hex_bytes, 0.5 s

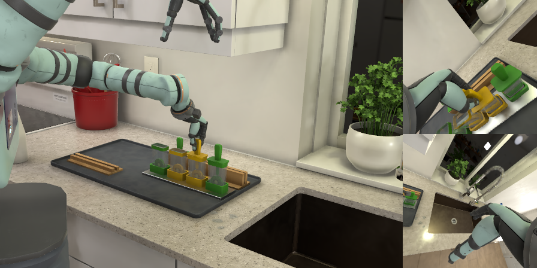R -19 100 960, 0 100 0, 97 0 26, 81, tips 13 -10 103, 18 89 104, 3 90 105. L 1 441 1314, 2 100 -1, -56 0 -83, 2, tips 11 -27 103, 14 -45 105, 5 -38 53. Base. Camera 563, 1 29 96, 100 -2 0

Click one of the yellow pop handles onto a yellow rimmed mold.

8108148058008008000008008008008008008008008008008087F3778800800800FFF800800800800800800800800800800800800
